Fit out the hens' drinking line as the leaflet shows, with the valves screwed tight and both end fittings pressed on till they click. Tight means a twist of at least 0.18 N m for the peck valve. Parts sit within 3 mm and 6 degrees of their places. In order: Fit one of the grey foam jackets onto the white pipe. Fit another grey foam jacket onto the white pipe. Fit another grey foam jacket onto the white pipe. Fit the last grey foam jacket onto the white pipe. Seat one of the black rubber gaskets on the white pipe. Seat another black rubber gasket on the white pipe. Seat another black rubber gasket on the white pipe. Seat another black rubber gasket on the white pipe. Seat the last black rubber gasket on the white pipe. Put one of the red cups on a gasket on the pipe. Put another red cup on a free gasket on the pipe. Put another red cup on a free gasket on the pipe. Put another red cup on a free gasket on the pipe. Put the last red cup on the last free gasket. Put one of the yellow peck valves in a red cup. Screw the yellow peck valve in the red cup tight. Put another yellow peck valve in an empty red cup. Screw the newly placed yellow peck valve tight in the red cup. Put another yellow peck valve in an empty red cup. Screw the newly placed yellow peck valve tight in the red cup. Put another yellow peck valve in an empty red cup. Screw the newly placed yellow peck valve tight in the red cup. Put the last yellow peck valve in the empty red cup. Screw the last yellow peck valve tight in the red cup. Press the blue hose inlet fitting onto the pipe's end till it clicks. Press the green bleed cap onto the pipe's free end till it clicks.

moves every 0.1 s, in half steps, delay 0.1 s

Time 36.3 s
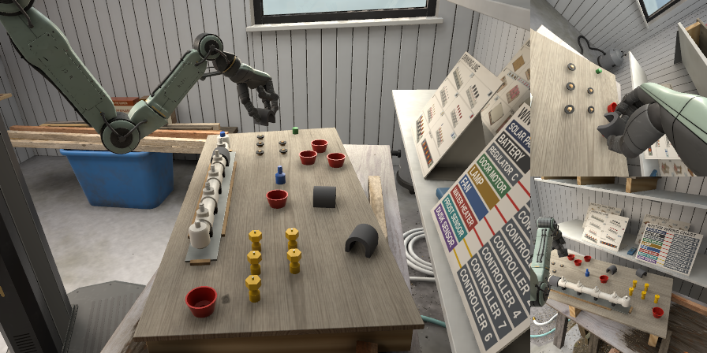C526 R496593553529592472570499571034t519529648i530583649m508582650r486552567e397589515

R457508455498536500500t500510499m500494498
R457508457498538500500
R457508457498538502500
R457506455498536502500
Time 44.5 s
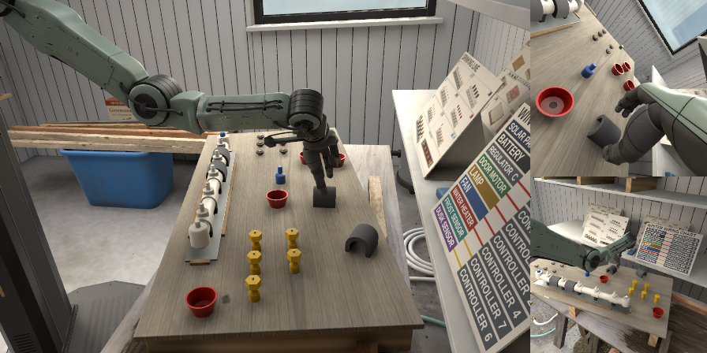C526 R534620484521598497518499598072t519511649i531602650m508602650r487548580e439557478

R500536500t500505500i500495500m500495500
R500518500t500504500i500495500m500495500
R500504500t500504500i500495500m500495500
Rt500504500i500495500m500495500
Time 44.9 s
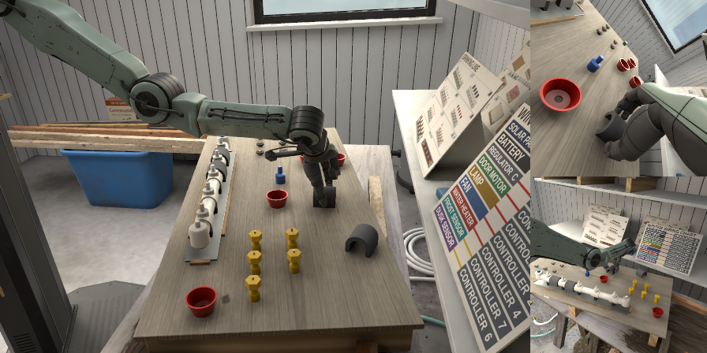C526 R534627484521598497518499598059t519517649i531595650m508595650r487548580e440556478

Rt500504500i500495500m500495500
Rt500504500i500495500m500495500
Rt500499500i499500500m500495500
Rt500503500i500499500m500499500
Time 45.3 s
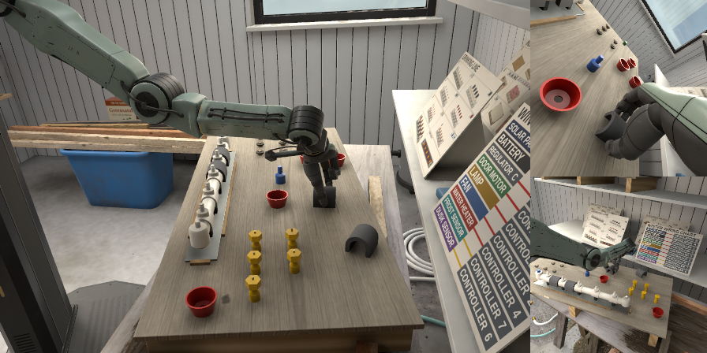C526 R534627484521598497518499598051t519520649i531590650m508589650r487548580e440556478

Rt501509499i500497500m500498499r500501497
Rt501514498i500494499m500496498r500500496
Rm500495498
Rt500513498i499492499m500493498r500500497
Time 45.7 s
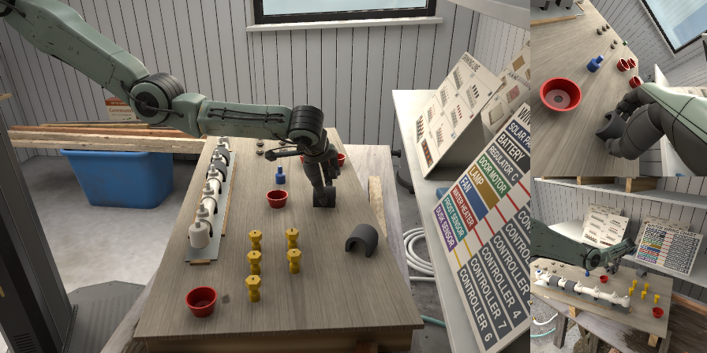C526 R534627484521598497518499598048t520522648i531589650m508589650r487548576e440556478

Rr500500497
Rm500493499r500500497
Rr500501497
R498496500t501512498i499494499m500494499r500501497
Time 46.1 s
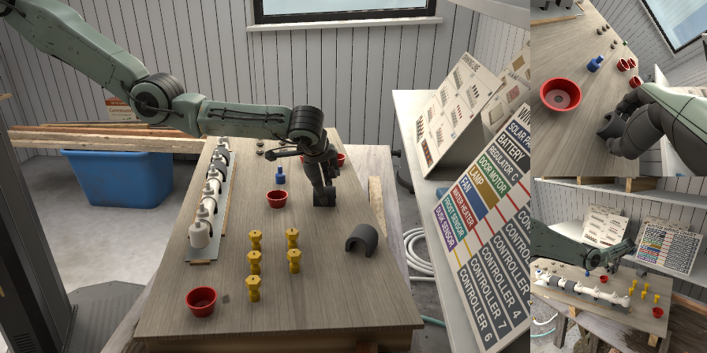C526 R534627484521598497518499598043t519524648i531587650m508586649r487548573e440556478

R494478499500502500500
R486464501500504500500i500493499m500494499r500501497
R476464501500510500500
R466474504500514500500t501511499m500494499r500501498
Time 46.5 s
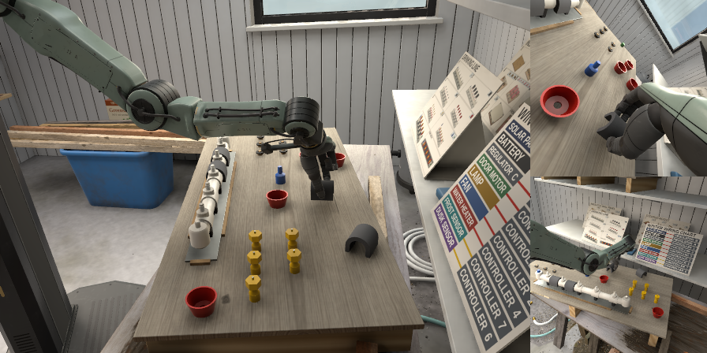C526 R532621485521598496521499598040t519526648i531585650m508585650r486550569e437560478

R460480505500516500500
R460480505500518500500t501512498i499494499m499494498r500501499
R456482504500524502500
R450484505500530502500
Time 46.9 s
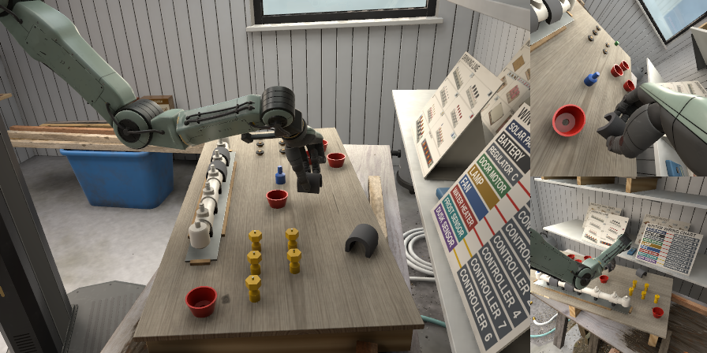C526 R524616485521597493534500594038t520527648i531584650m508584649r486551568e426572481

R446488506500534502500
R446488506500536502500
R446490506500536500500t501511498i499493499m500494499
R446490506500534500500
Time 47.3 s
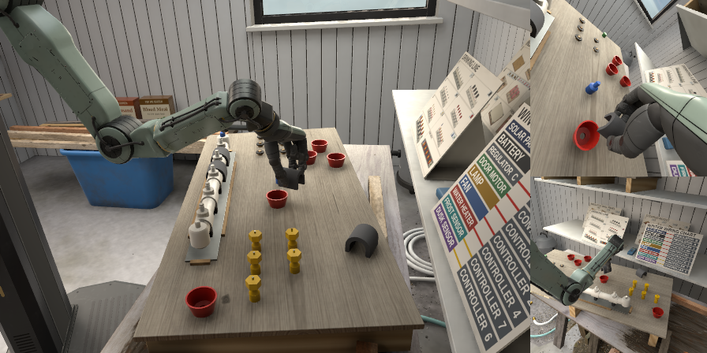C526 R512613486518598488558499582036t520528648i531584650m508583649r486551567e411582486

R446490506500534502500
R448488506498536502500
R448490506498536502500
R448490506500534500500
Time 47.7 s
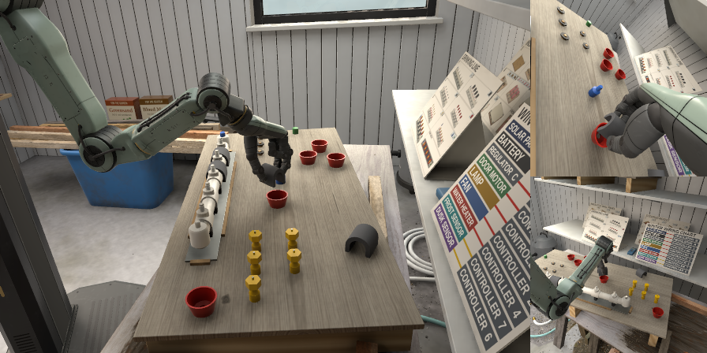C526 R500610487514598483578500563035t520528648i530583650m508582649r486551567e397590491

R448490506500534500500
R448488506498536502500
R446488506498536502500
R448490506500534502500
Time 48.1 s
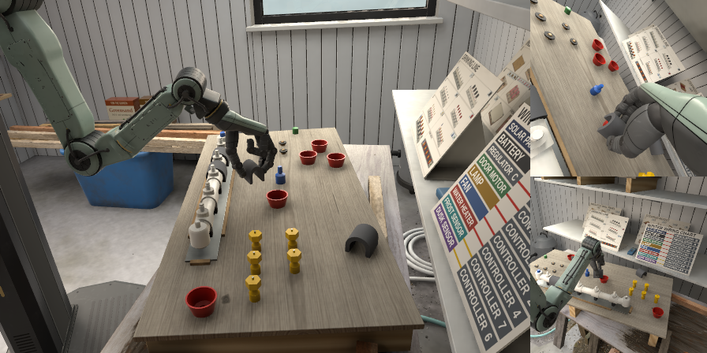C526 R488608488509598480592500539035t520528648i530582650m508582649r486551567e385594495

R448490506500534502500
R446490504498534500500
R433490505498534500500
R426494507500532502500
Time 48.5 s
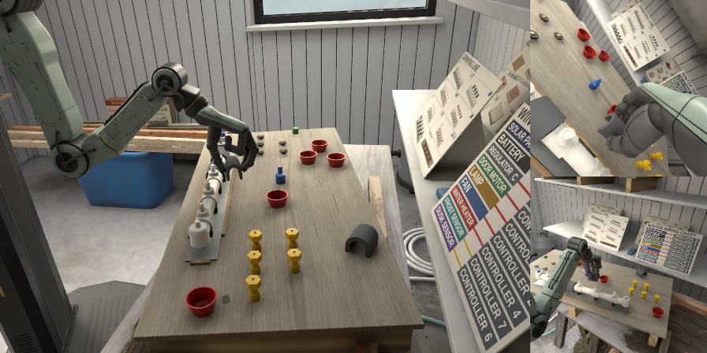C526 R475605489503598479599499513035t520528648i530582650m508582649r486551567e374596498

R432506507500520502500
R448518504498508502500
R471514500t500511498i500495499
R492506502500500502500
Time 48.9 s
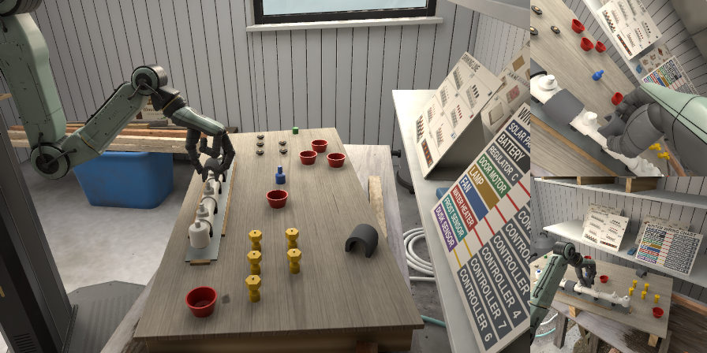C526 R461607490500598478600500500035t520528648i530582650m508582649r486551567e359596499

hold
hold
R500516500501500496500
R498532498501500494500
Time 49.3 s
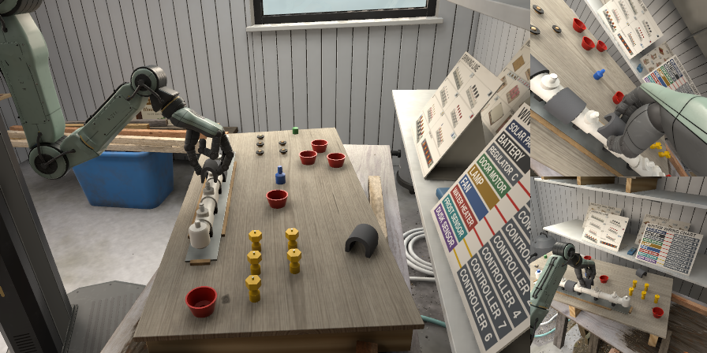C526 R462608491500598479600499500035t519528648i531582650m508582650r486551567e358596499

R498530498501500496500
R500522500501500496500
R502520500
R500522500
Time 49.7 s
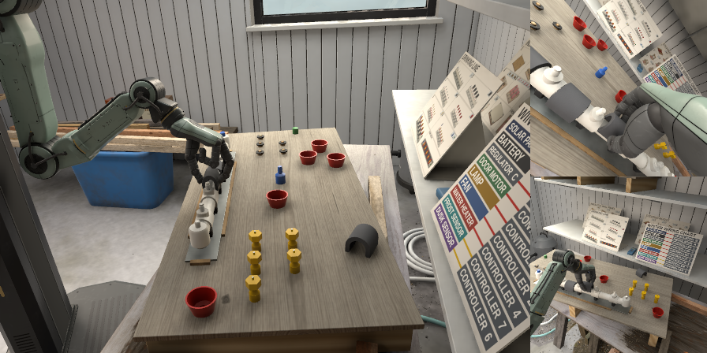C526 R461614490504598479600496500035t519528648i531582650m508582650r486551567e352596499

R500526500
R500534500
R500540500
R498542500
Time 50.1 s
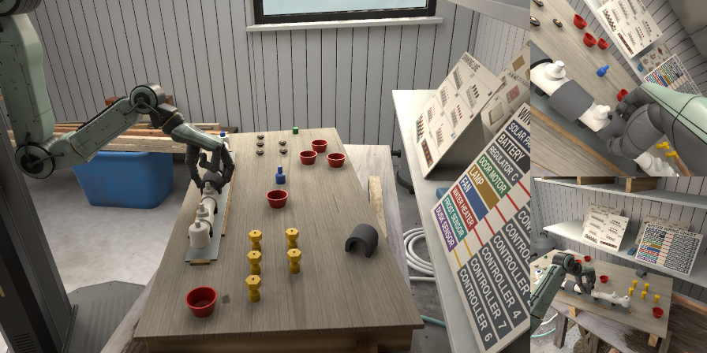C526 R462617491505598479600495500041t518524648i531584650m508584650r486551567e350595499

R498534500
hold
hold
R498504498500498500500t502513498i499493498m500493498
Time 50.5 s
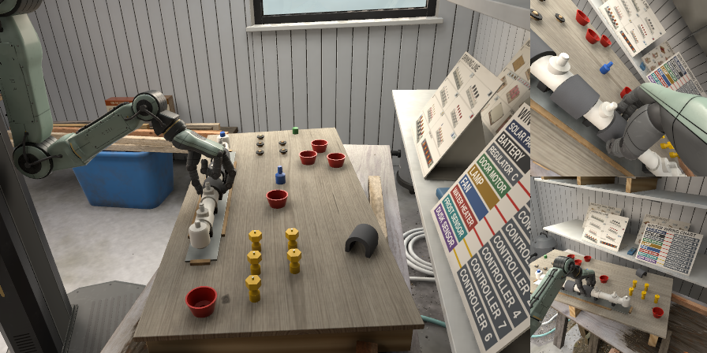C526 R462621491504598479600496500045t518522649i531586650m508586650r486551567e348595499

R498500498500496500500t500505499i500497499m500497499
R498500500500496502500t499500500i500499500m500499500
Rt499500500i500499500m500499500
Ri500499500m500499500
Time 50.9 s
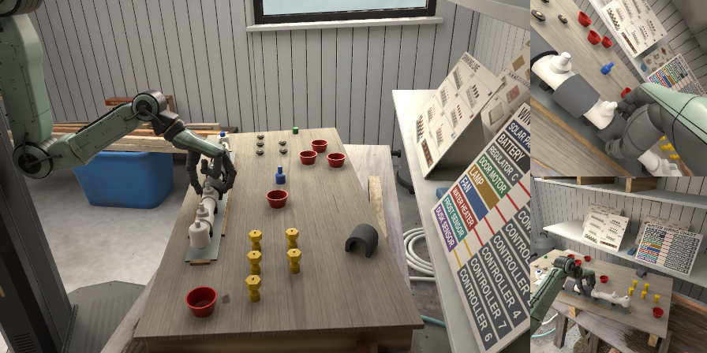C526 R462621491504598479600496502050t518519649i531589651m508588651r486551567e348595500

Rt500501500i500499500m500500499
Rt500499500i500501500m500501500
Rt500496499i499506499m500506499r500499503
Rt501493499i499510499m500510499r500497507
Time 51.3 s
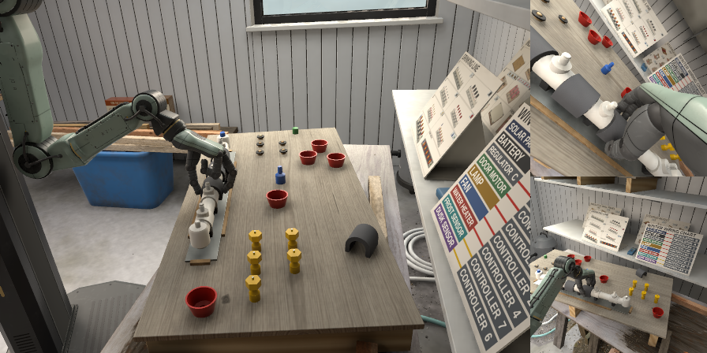C526 R461621491504598479600496502054t518518649i531591651m508590650r486551567e348595500

Rt501494500i499509499m500509499r500497508
Rt501498500i500504500m500504500r500499507
R500492500r500500505
R500474500t500498500i500503500m500503500
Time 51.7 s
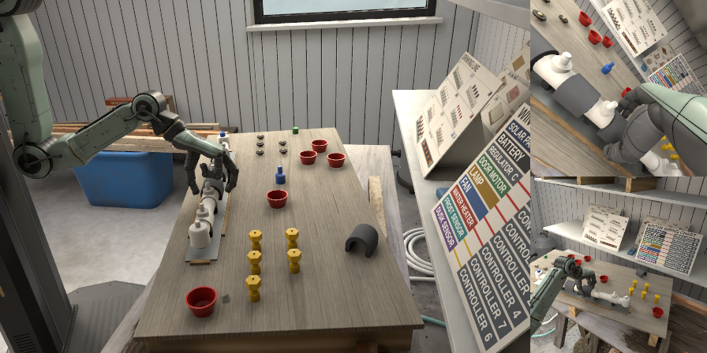C526 R461621491504598479600496502069t519512648i530600650m508599650r486548577e348595500

R502460500t500496500i500504500m500504500r500500502
R500456500
R507452494
R525444484500502500500
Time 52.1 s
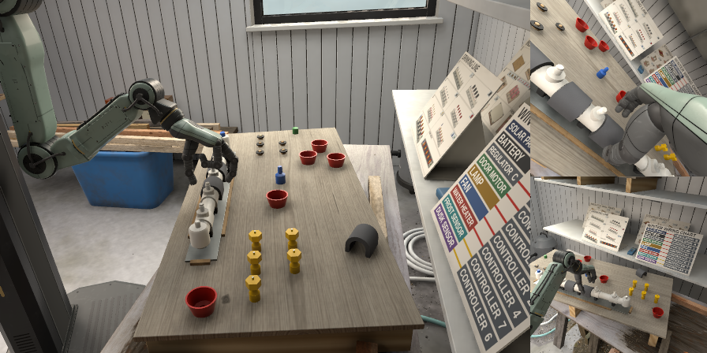C526 R461612490504598479600496502076t519509648i531603650m508603650r486548579e351596500

R547448471502504502500
R570466455504510501500
R584484444504514501500
R589496441506516501500
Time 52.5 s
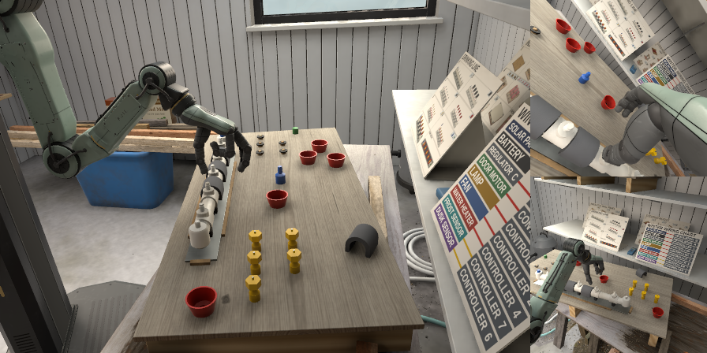C526 R473603483503598481600496496076t519508648i531604650m508603650r486548580e368596499

R589504441506520501500
R589508441506520501500
R587510443506520499500
R587512443505520497500
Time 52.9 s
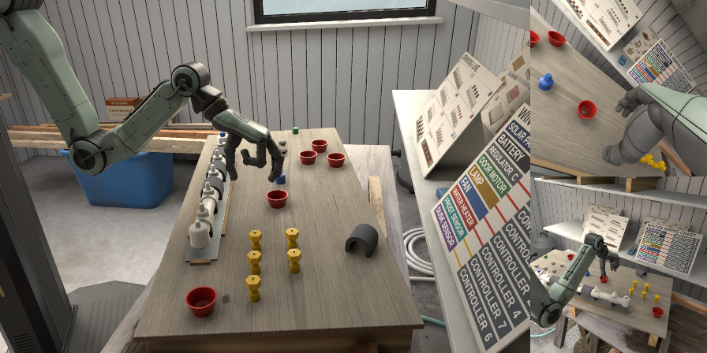C526 R493604470499599487598499482076t519508648i531604650m508603650r486548580e389592494

R589512441507520496500
R589510441507520496500
R587510441505520497500
R587512443505520497500
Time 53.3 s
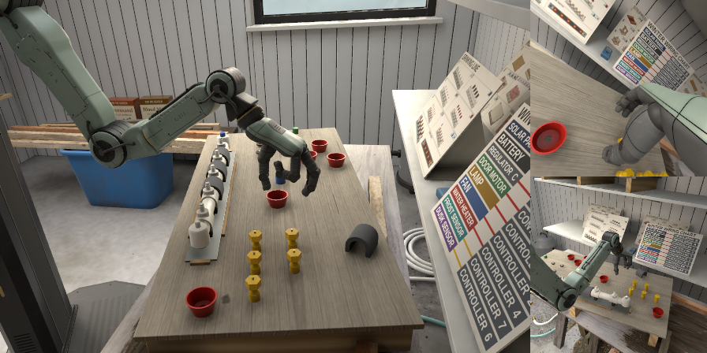C526 R512606457498600493594500467076t519508648i531604650m508603650r486548580e406586487

R587512443505520497500
R584512444505518495500
R578512447505516495500
R568514456503512495500
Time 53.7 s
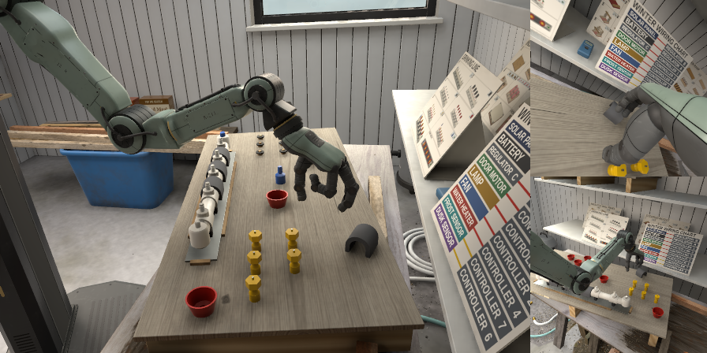C526 R531609444498600499589501454076t519508648i531604650m508603650r486548580e422574480

R559516462501510496500
R555520465501508496500
R550526468
R540530476
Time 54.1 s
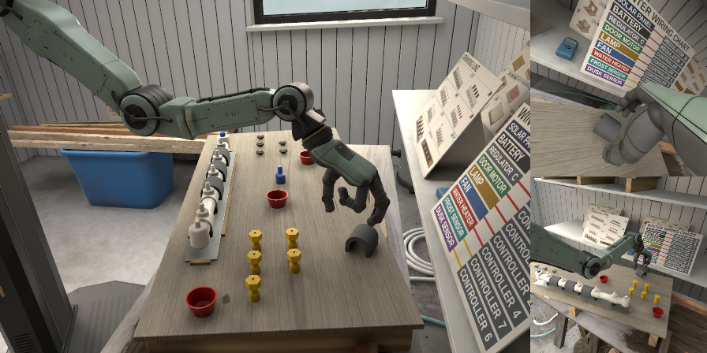C526 R544613435499600501586502448076t519508648i531604650m508603650r486548580e434562475

R520520489
hold
hold
hold
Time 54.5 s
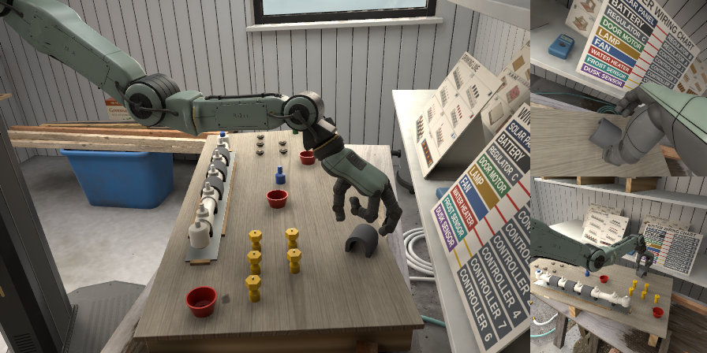C526 R548616433499600501586501448076t519508648i531604650m508603650r486548580e439555472

hold
hold
R502502500
R502502500
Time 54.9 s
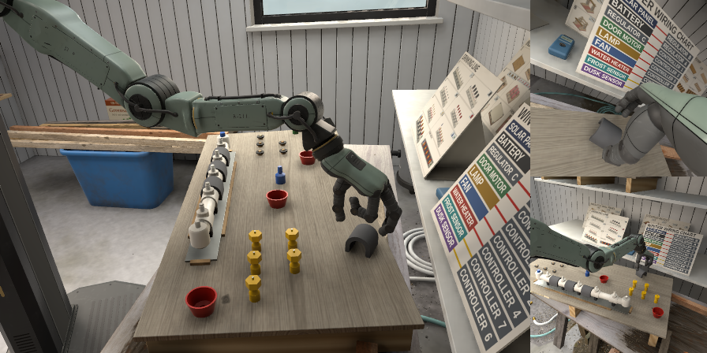C526 R548616433500600500586500448076t519508648i531604650m508603650r486548580e438556473

hold
hold
R500526500t500504500i500498500m500498500
R500550502t500507500i500495500m500495500
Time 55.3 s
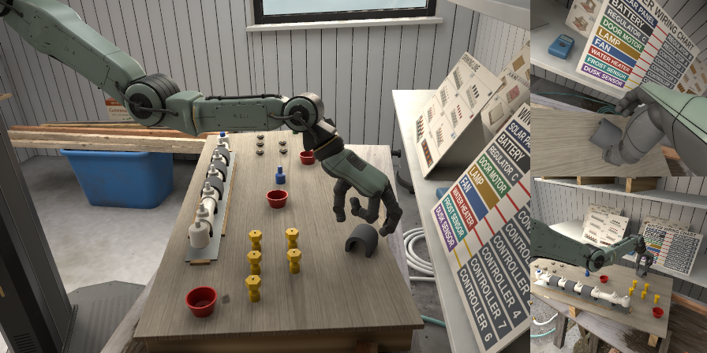C526 R549617433500600500586500448076t519508648i531604650m508603650r486548580e439555472

R500550502i500495500
R500536500t500506500i500495500m500495500
R498518500i500495500m500495500
Rt500504500i500495500m500495500
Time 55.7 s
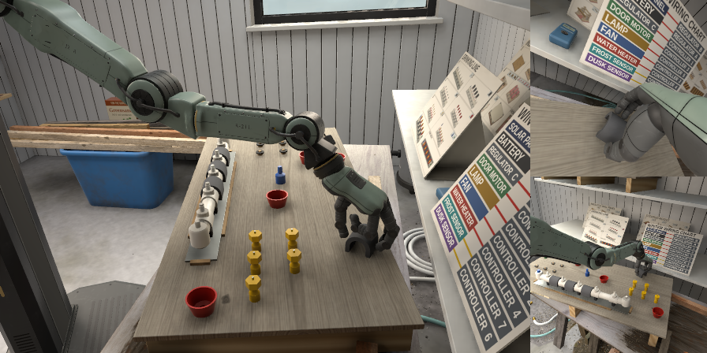C526 R548627433500600501586501449062t519516648i531597650m508597650r486548580e440553472

R500500500t500503500i500495500m500495500
Rt500504500i500495500m500495500
Ri500495500m500495500
Rt500499500i500495500m501500500
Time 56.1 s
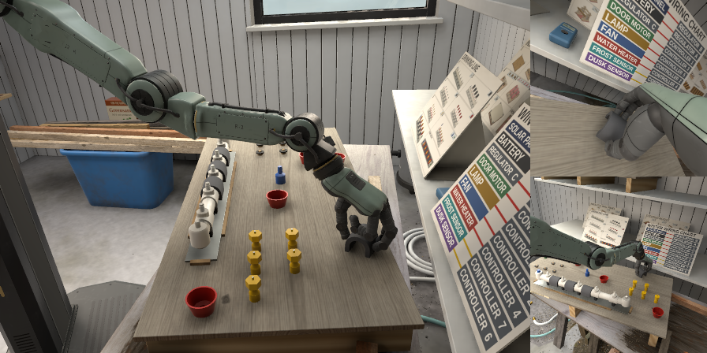C526 R549627433500600500586500449052t519520648i531591650m508591650r486548580e440553472

Rt500502500i500499500m500499500
Rt501509499i500498499m500497499r500500498
Rt501514498i500497499m499495498r500500496
Ri499495499
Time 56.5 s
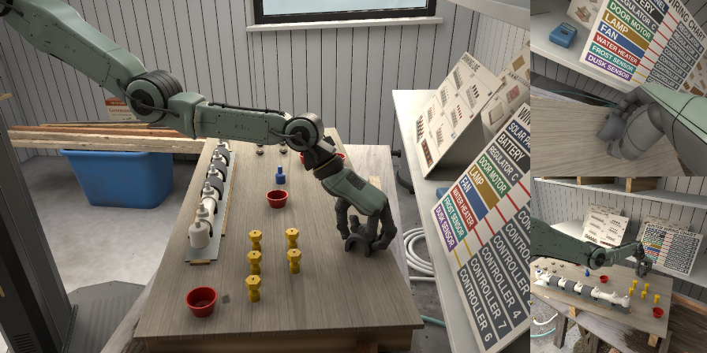C526 R548627433500600500586500449050t520521648i531590650m508590650r486548578e440553472

Rt500512499i499493500m500494499r500500496
Ri499493499m500493499r500500497
Ri500493499r500500497
Rt501512498i500493499m500493499r500501497
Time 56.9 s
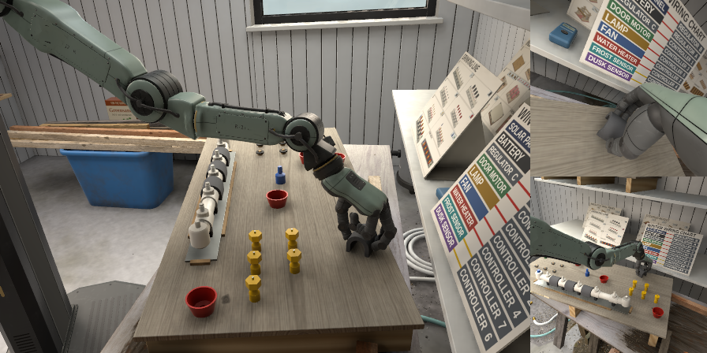C526 R548627433500600500586500449045t519524648i530588650m508588649r487548573e440553472

hold
Rt501512498i499493499m500494499r500501497
R500498500
Rt500512498m500494499r500501498
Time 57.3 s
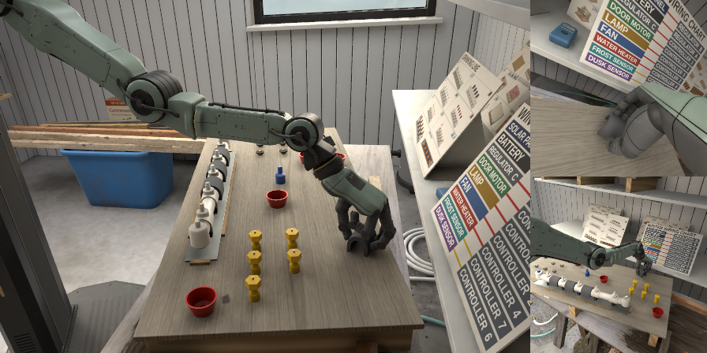C526 R548627433500600500586500449041t520525648i530586650m508586649r486550570e440553472

R498498500
Ri500494499m500494499r500502498
hold
hold
